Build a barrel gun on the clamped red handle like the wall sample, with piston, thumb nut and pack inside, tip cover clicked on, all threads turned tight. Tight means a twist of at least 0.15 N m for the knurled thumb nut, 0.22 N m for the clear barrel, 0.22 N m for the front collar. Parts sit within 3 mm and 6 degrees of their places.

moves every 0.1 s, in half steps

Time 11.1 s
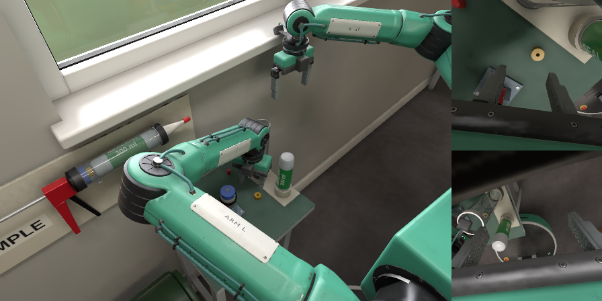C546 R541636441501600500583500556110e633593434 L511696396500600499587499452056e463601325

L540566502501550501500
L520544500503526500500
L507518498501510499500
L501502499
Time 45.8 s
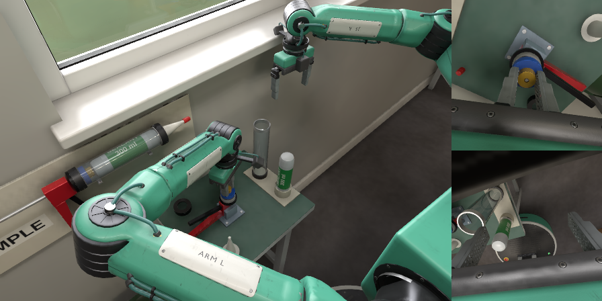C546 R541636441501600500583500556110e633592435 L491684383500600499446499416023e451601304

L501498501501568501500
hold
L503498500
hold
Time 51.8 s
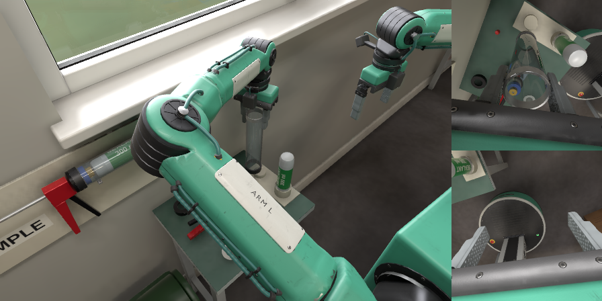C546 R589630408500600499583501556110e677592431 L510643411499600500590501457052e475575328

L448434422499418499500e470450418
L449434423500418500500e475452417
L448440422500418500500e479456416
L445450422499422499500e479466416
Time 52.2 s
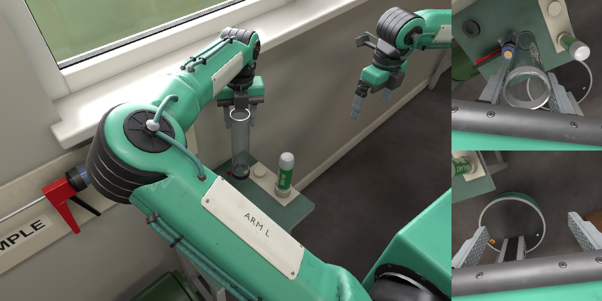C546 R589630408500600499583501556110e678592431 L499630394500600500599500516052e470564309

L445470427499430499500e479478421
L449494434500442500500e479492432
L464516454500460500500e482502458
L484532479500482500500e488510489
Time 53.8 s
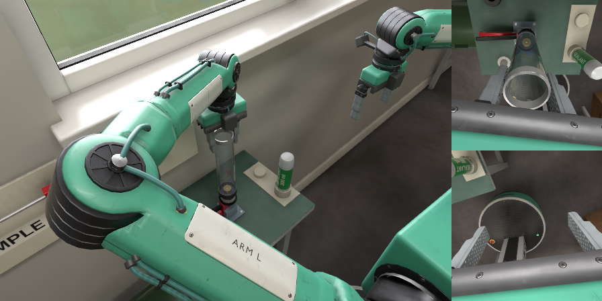C546 R589630408500600499583501556110e677592431 L490636383500600500586500551052e464564295

L501502499
hold
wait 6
L501508499
L501518499
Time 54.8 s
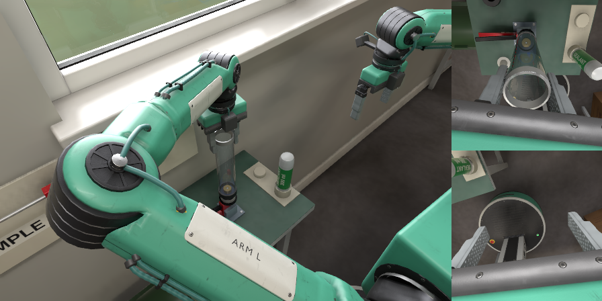C546 R589630408500600499583501556110e678592431 L490637383500600500586500551052e464564296

L501524499
L500522497500508500500
L500514497500546500500e493516507
L501504499500588500500e487524504
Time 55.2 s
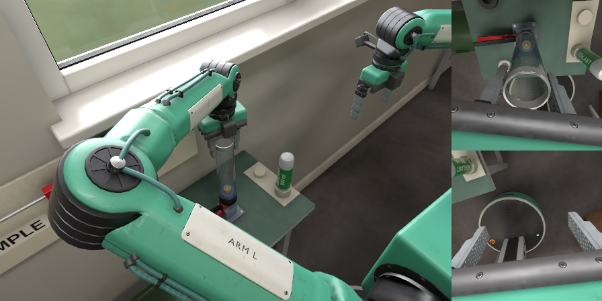C546 R589630408500600499583501556110e677592431 L490642383500600500592500539052e462567297

L501502499500610500500
L501502499501616501500e482534505
L501502499501616501500
L501502499501616501500e486528506
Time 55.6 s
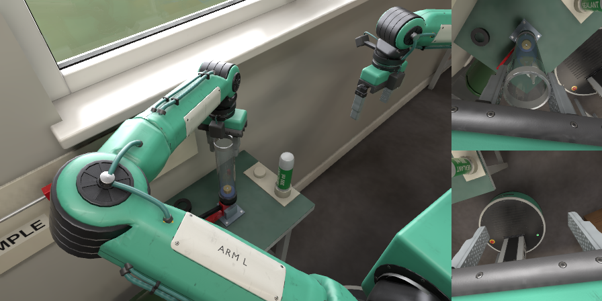C546 R589630408500600499583501556110e677592431 L490642383500600500591500459052e459573297

L501502499501614501500
L501502499501614501500e489528506
L501502499501616501500
L501502499501616501500e490526504
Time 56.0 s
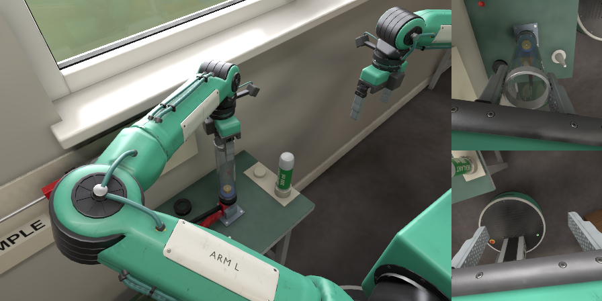C546 R589630408500600499583501556110e677592431 L490642383500600499531499405052e456579297

L501502499503616500500
L503502497503616500500e490524502
L503502497503616500500
L504502499503616500500e492522503
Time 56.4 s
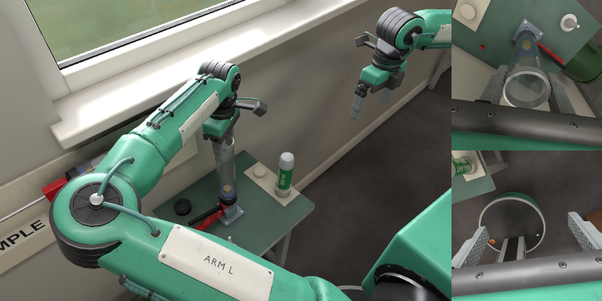C546 R589630408500600499583501556110e677592431 L490642383500600499450499414052e454583298

L503502497503616500500
L503502497503616500500e492524500
L503502497503616500500
L503502497503608500500e494520503
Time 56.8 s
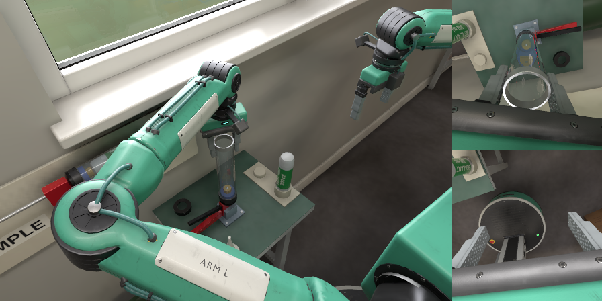C546 R589630408500600499583501556110e678592431 L490642383499600499402499480052e453588299

L503500497501568499500
L503500497501526499500
L503500497501506499500
hold
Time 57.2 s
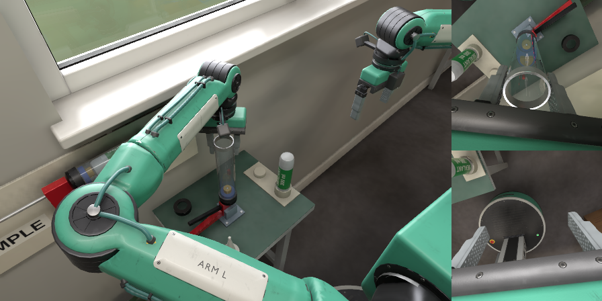C546 R589630408500600499583501556110e678592431 L490642383499600499401499510052e453589299

hold
L503502497501500499514
hold
hold
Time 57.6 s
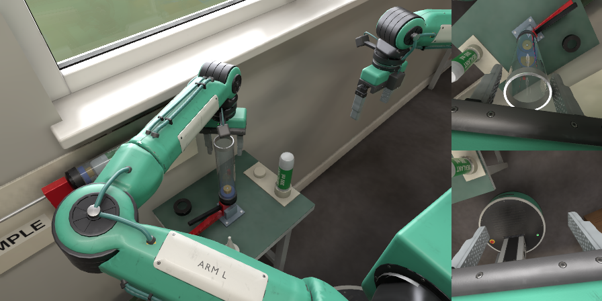C546 R589630408500600499583501556110e678592431 L491642383500600499401500511066e453589299

hold
L501498499501492499500
L501498499501452499500
L500498500500408500500e506484500
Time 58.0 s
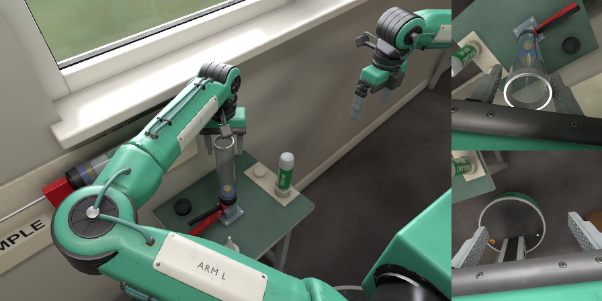C546 R589630408500600499583501556110e678592431 L491642383500600500400500496066e453589298

L500498500500386500500
L501496499500382500500e509478503
L501498499499382499500
L501498499500382500500e508478500
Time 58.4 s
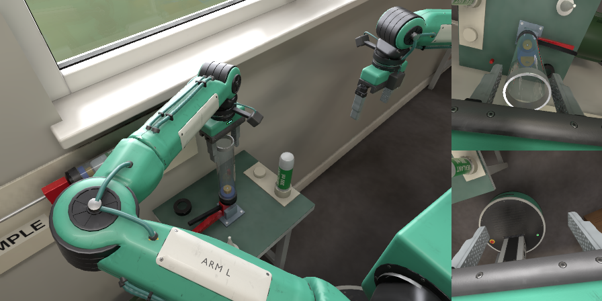C546 R589630408500600499583501556110e677592431 L491642383500600500437500422066e454585298

L501498499500382500500
L501498499500382500500e510476501
L501498499500382500500
L500498497500382500500e511474500
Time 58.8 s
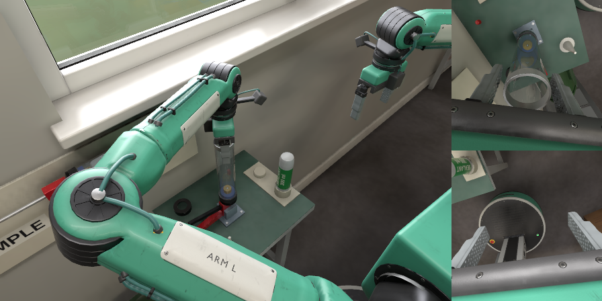C546 R589630408500600499583501556110e677592431 L491642383500600500519500402066e456580298

L500498497500382497500
L500498497501382499500e513474501
L501500499500382500500
L501498499500382500500e516472504
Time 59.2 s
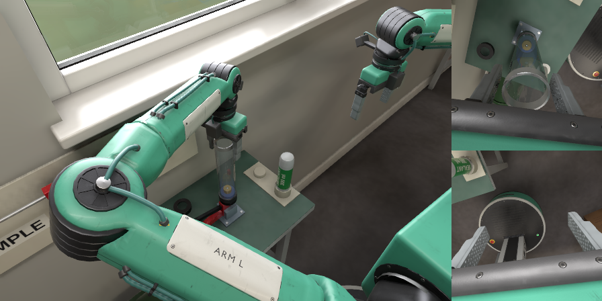C546 R589630408500600499583501556110e677592431 L491642383500600500587500451066e458574297

L501498499500382497500
L500496497500382497500e518470501
L499498499500382500500
L501498499500382500500e523468505
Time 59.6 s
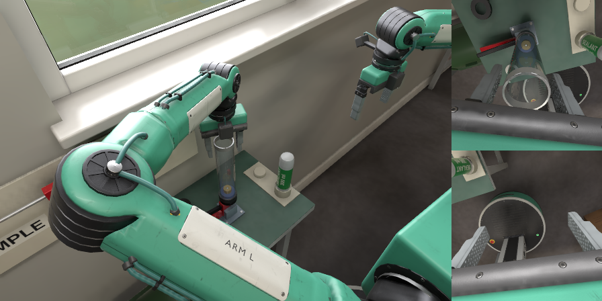C546 R589630408500600499583501556110e677592431 L490642383500600500594500535066e462567297

L501498499500382500500
L500498497500382500500e507492504
L500498497501382499500e493512504
L500500497501382499500
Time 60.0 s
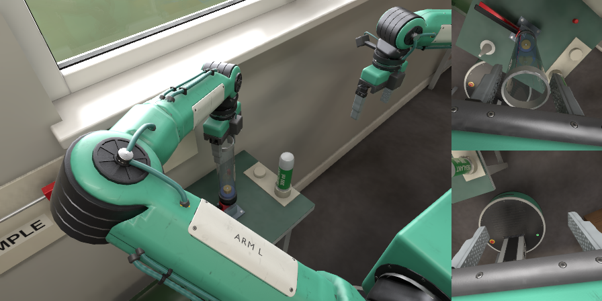C546 R589630408500600499583501556110e677592431 L491642383500600500533500594066e464565297

L500498497500382497500e499504504
L503498497499382499500
L501498499500382500500
L501498499500390500500
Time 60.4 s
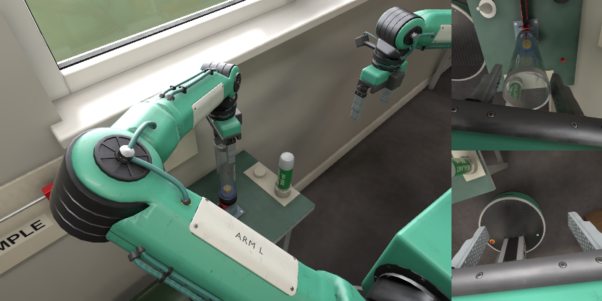C546 R589630408500600499583501556110e677592431 L491642383500600499449500586066e465563297

L501498499501432499500
L499498499500474500500
hold
hold
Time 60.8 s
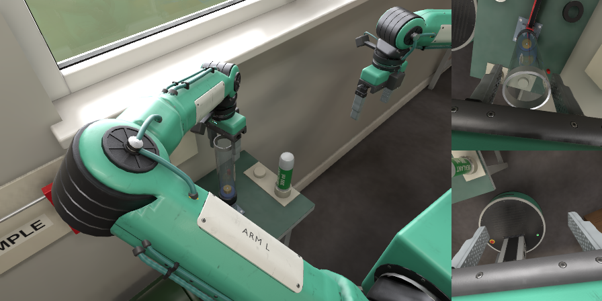C546 R589630408500600499583501556110e677592431 L490642383500600499425501566066e467561297

L503498497501502501478
hold
hold
hold
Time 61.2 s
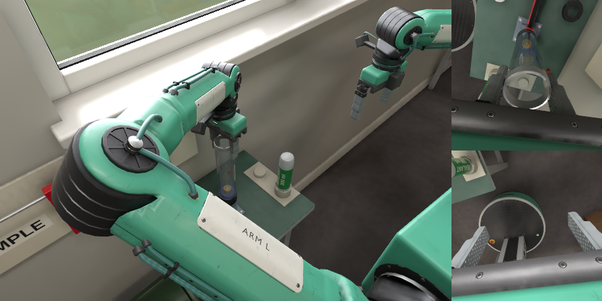C546 R589630408500600499583501556110e677592431 L491642383500600500426500567052e467560297

L500498497500508500500
L500498497500548500500
L500498497500592500490e480530503
L500498497500614500500
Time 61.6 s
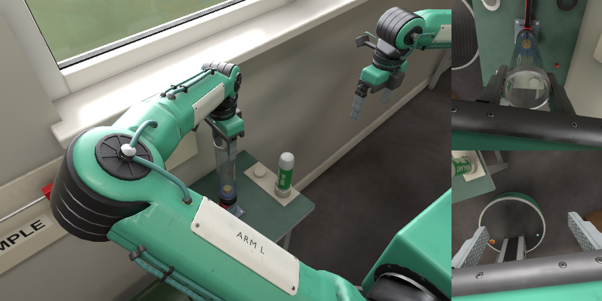C546 R589630408500600499583501556110e678592431 L491642383500600500452500588052e465564297

L500498497500616500500e477534503
L499498499500616500500
L500498500500618500500e482532505
L500498500501618501500
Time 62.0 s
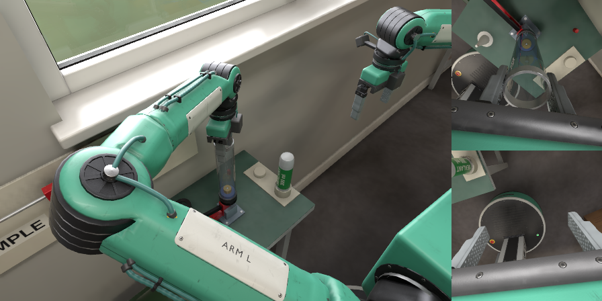C546 R589630408500600499583501556110e678592431 L491642383500600500536500593052e460571297

L500498500501618501500e487528504
L500498500501618501500
L500498500501618501500e489528506
L501498501501618501500
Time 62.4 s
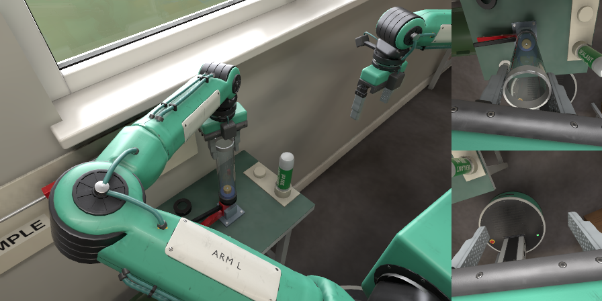C546 R589630408500600499583501556110e677592431 L491642383500600499594500533052e457577297

L501498501501618501500e490526507
L501498501501618501500
L503498503503618500500e492522506
L503498503503618500500
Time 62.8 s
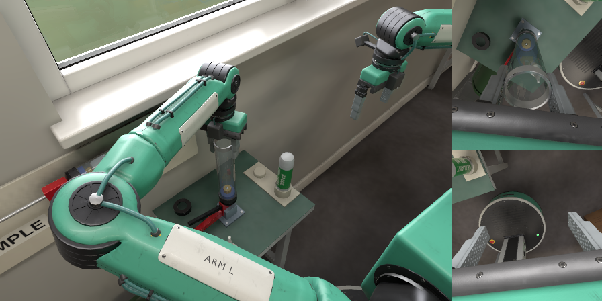C546 R589630408500600499583501556110e677592431 L490643383500600499586499449052e455582298

L504498501503618500500e493522504
L504498501503618500500
L504498501503618500500e494522506
L506498500503618500500
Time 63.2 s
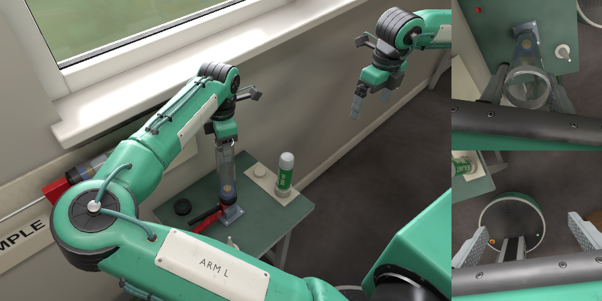C546 R589630408500600499583501556110e678592431 L490643383500600499517499401052e453587299

L506498500503618500500e494520503
L506498500503618500500
L506498500503618500500e494520503
L506498497501618499500
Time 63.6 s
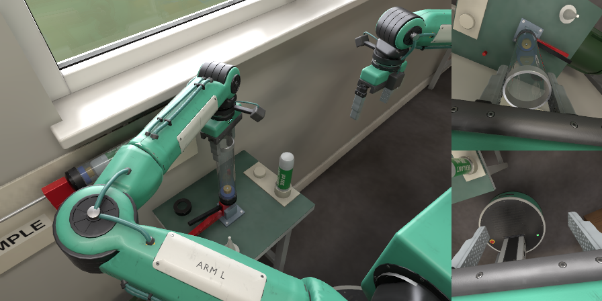C546 R589630408500600499583501556110e678592431 L490643383499600499436499423052e452591299

L506498497501618499500e494518500
L506498497501618499500
L504498496501610499500e497516503
L504498496501570499500
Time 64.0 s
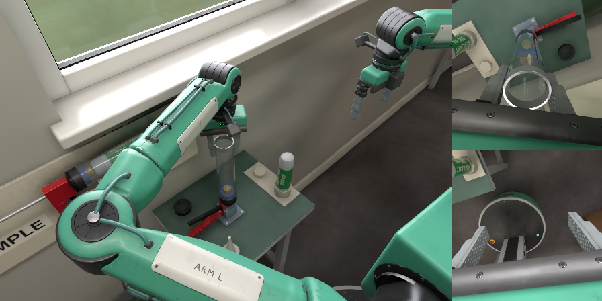C546 R589630408500600499583501556110e678592431 L490643384499600499400499497052e452594300

L503498497501526499500
hold
hold
L503498497501500499515
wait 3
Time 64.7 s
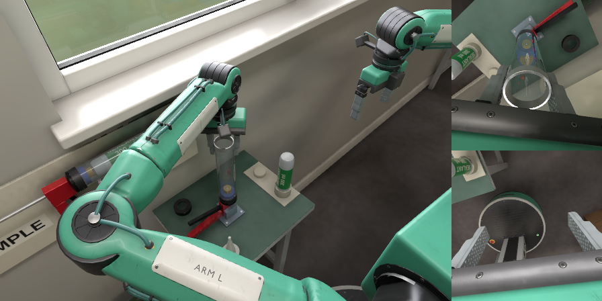C546 R589630408500600499583501556110e678592431 L490643384499600499400499509052e452595300

hold
hold
L501498496
hold
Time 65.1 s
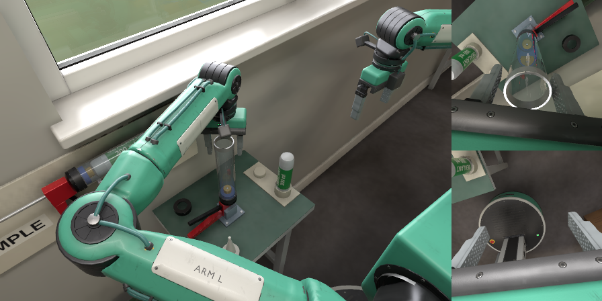C546 R589630408500600499583501556110e677592431 L491643383500600500400500509067e451595300

L501498499501492499500
L501498499500452500500
L501498499499408499500e504488504
L501498499499388499500
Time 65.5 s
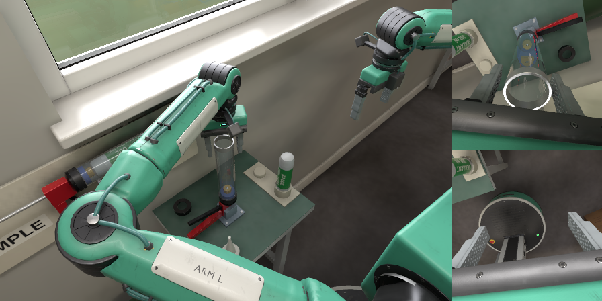C546 R589630408500600499583501556110e677592431 L491643383500600500403500475067e452593300

L501498499500384500500e504482499
L500500497500382500500
L500498497500382500500e504484499
L500498497500382500500
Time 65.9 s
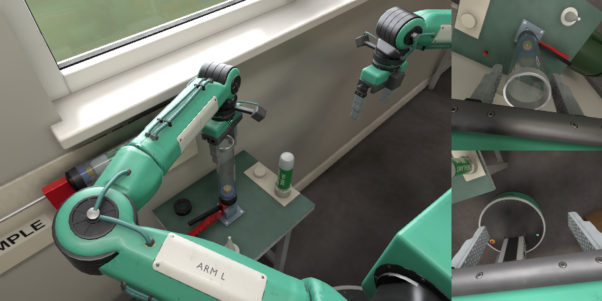C546 R589630408500600499583501556110e677592431 L491643383500600500456500410067e452590299

L501496499500382500500e507480501
L501498499500382500500
L501498499500384500500e507478498
L501500499501384499500
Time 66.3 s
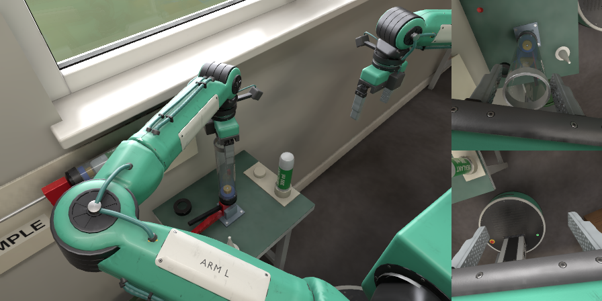C546 R589630408500600499583501556110e678592431 L491643383500600500540500408067e454586298

L501498499501382499500e508478500
L500498497499382499500
L501498499499384499500e510478501
L501498499500384500500
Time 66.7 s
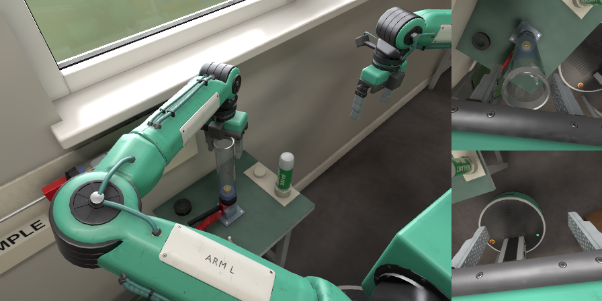C546 R589630408500600499583501556110e677592431 L491643383500600500596500471067e455581298

L500498497500382500500e511476503
L500498497501382499500
L500498497501382499500e513474501
L501498499500384497500
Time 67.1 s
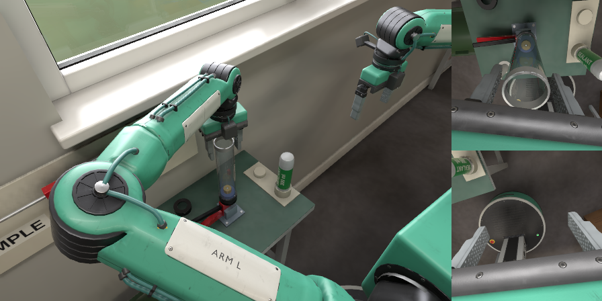C546 R589630408500600499583501556110e677592431 L491643383500600500584500554067e458576297

L501498499499384499500e516472504
L501498499500382500500
L501498499500382500500e517470503
L500498497501384499500
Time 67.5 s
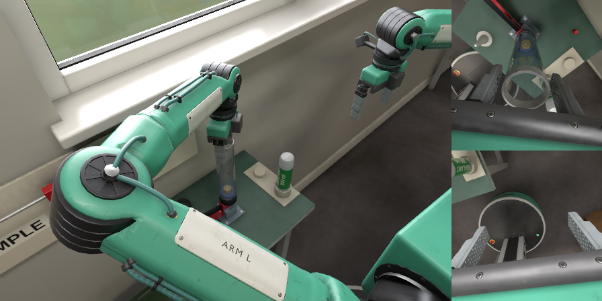C546 R589630408500600499583501556110e677592431 L491643383500600500513500599067e461569297

L500498497500382500500e521470504
L501498499500382500500
L500498500500390500500e526468505
L500498497501432499500
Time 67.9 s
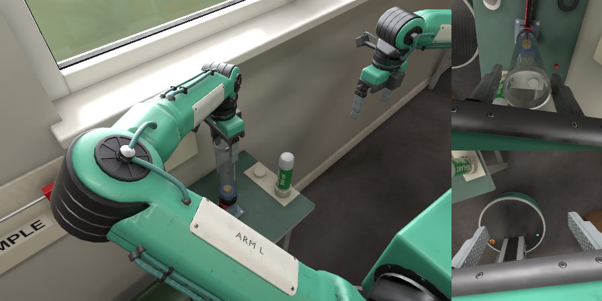C546 R589630408500600499583501556110e677592431 L491643383500600500435500576067e466562297

L500498497501474499500
L500498497500496500500
hold
L501498499500502500478
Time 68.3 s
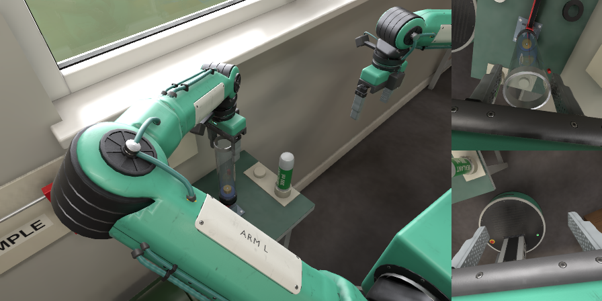C546 R589630408500600499583501556110e677592431 L491643383500600500426500568067e466561297

hold
hold
hold
L500498497500508500500
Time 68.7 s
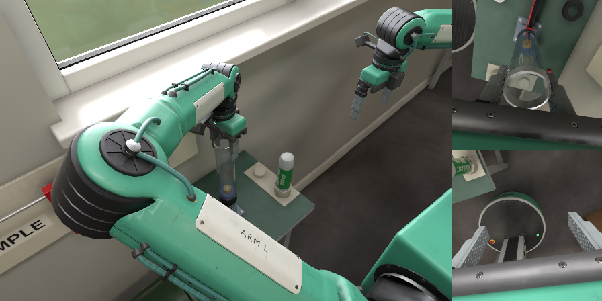C546 R589630408500600499583501556110e677592431 L491643383500600500427500568052e466562297

L500498497500548500490
L500498497501592501500e480528503
L500498497501612501500
L501498499501616501500e480532503
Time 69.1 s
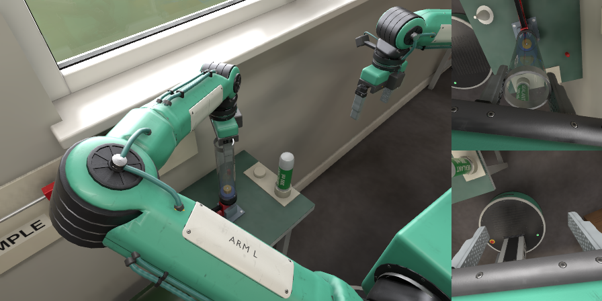C546 R589630408500600499583501556110e678592431 L491643383500600499484501599052e463566297

L500498500501618501500
L500498500501618501500e483532503
L500498500501618501500
L500498500501618501500e486528503
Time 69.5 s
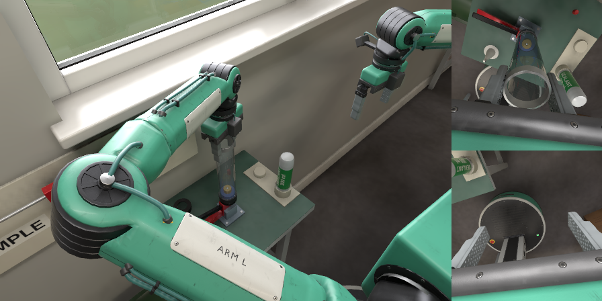C546 R589630408500600499583501556110e677592431 L491643383500600499565501576052e459573297

L500498500503618500500
L501498501503618500500e487526504
L501498501503618500500
L501498501503618500500e490524504
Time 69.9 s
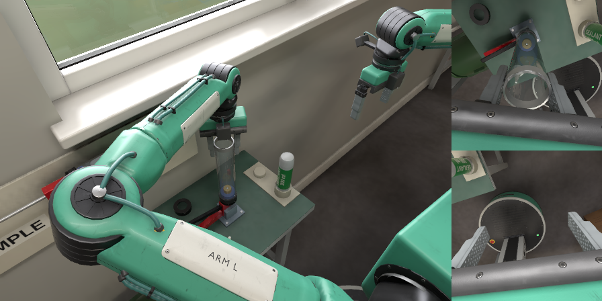C546 R589630408500600499583501556110e677592431 L490643383500600499600500500052e456579298

L501498501503618500500
L503496503503618500500e492524503
L503496503503616500500
L504496501503618500500e493522504
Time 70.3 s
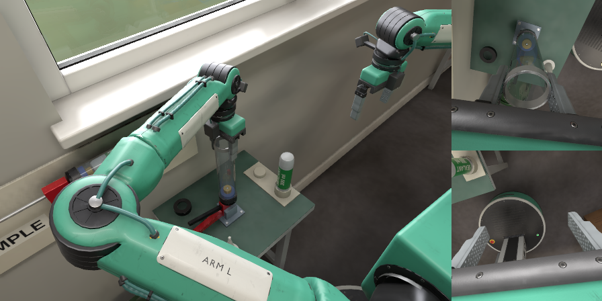C546 R589630408500600499583501556110e677592431 L490643383500600499565499424052e454584298

L504496501503618500500
L504496501503618500500e494518503
L506496500501618499500
L506496500501618499500e493522502
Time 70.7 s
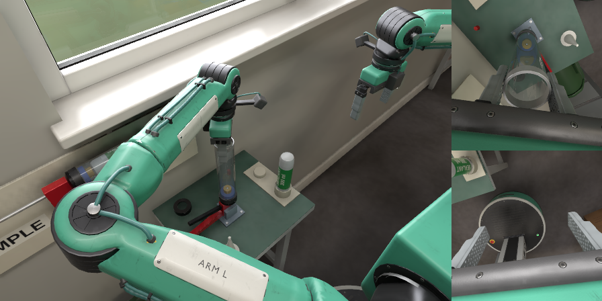C546 R589630408500600499583501556110e678592431 L490643383499600499484499401052e453588299

L506496500501618499500
L504496499501618499500e496518504
L504496499501618499500
L506496497501618499500e496518504
